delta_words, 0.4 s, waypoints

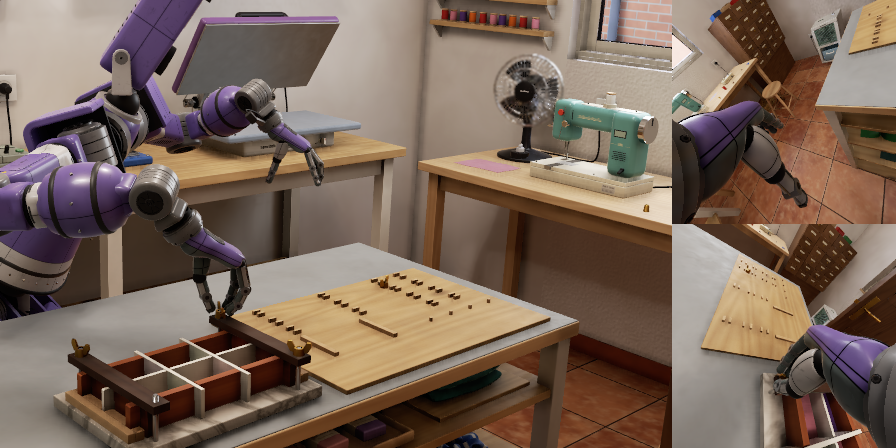R -166 559 1484, 0 100 0, 96 0 29, 11, tips 15 34 125, 21 60 126, 4 61 125, -13 60 122. L -79 533 2286, 0 100 0, -100 0 -1, 96, tips 15 12 123, 21 -106 124, 4 -106 125, -13 -107 122. Base. Camera 654, 1 27 96, 100 -4 0

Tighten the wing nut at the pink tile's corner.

R right 5 cw 16 close 11t500503500i500497500m500495500r500497499 L right 0 B500500500
